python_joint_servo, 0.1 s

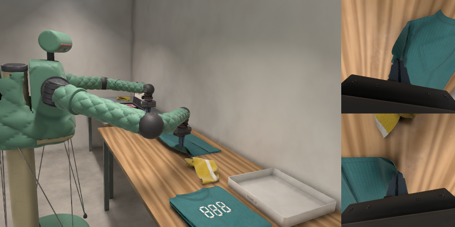R joints 76 51 -86 101 80 -85 -56, 790 -289 73, 0 0 -100, -97 -26 0, 3. L joints 82 47 -85 110 84 -91 -31, 736 180 159, 0 0 -100, 100 -7 0, 3. Torso joints 649. Base. Camera 41 -1653 644, 43 88 -23, 90 -43 5
right.servo_j([1.332, 0.895, -1.493, 1.754, 1.399, -1.485, -0.970])
right.gripper.move(0.003)
left.servo_j([1.438, 0.812, -1.488, 1.919, 1.470, -1.582, -0.542])
left.gripper.move(0.003)
torso.move(0.649)
base.move(0.000, 0.000, 0.000)

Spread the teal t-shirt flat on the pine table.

right.servo_j([1.350, 0.886, -1.504, 1.732, 1.412, -1.483, -0.895])
right.gripper.move(0.000)
left.servo_j([1.454, 0.788, -1.476, 1.865, 1.486, -1.600, -0.547])
left.gripper.move(0.005)
